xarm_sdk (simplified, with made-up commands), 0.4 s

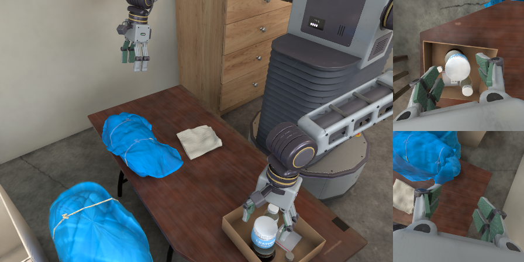R 737 -363 255, 26 0 -97, 0 -100 0, 80. L 777 327 116, 10 2 -99, 31 -95 2, 81. Camera 1156 531 724, -48 -61 -63, -78 62 0
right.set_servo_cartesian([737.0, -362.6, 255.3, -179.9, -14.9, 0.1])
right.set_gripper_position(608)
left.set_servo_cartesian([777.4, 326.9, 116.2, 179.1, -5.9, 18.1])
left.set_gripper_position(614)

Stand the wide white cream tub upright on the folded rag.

right.set_servo_cartesian([737.1, -362.6, 255.1, -179.9, -14.8, 0.1])
left.set_servo_cartesian([782.2, 328.3, 73.4, 179.0, -5.8, 18.2])
left.set_gripper_position(602)
